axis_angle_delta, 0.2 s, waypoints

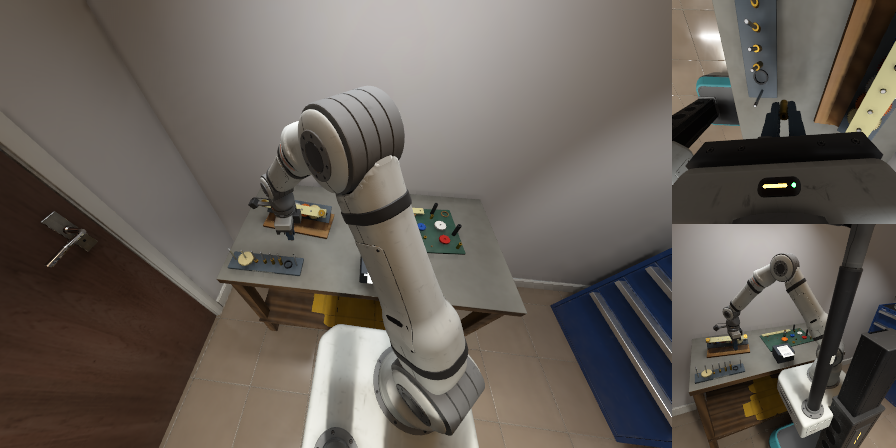R 429 371 134, 0 0 -100, 99 13 0, 10. Base. Head 8 51. Camera -1 160 746, 63 8 -77, 13 -99 0

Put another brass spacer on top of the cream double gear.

position: -1.6 5.3 0.5; rotation: 0.11 0.13 -0.99 2.0; gripper: 0.0
base: 0.0 0.0 0.0
head: -0.1 0.0
